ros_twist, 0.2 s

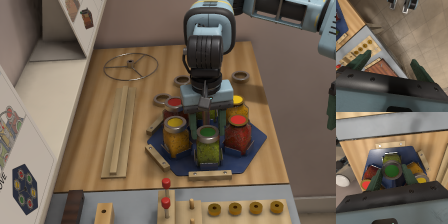R 458 -386 95, 0 0 -100, 83 -56 0, 53. L 431 -32 252, 0 0 -100, 0 100 0, 110. Base. Camera 1119 285 805, -52 -64 -57, -74 66 -6

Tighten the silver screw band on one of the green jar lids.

right_twist: {linear: {x: -0.002, y: 0.003, z: 0.000}, angular: {x: 0.00, y: 0.00, z: -0.37}}
right_gripper: {position: 0.046}
left_twist: {linear: {x: 0.000, y: 0.000, z: 0.000}, angular: {x: 0.00, y: 0.00, z: 0.00}}
left_gripper: {position: 0.110}
cmd_vel: {linear: {x: 0.000, y: 0.000}, angular: {z: 0.00}}
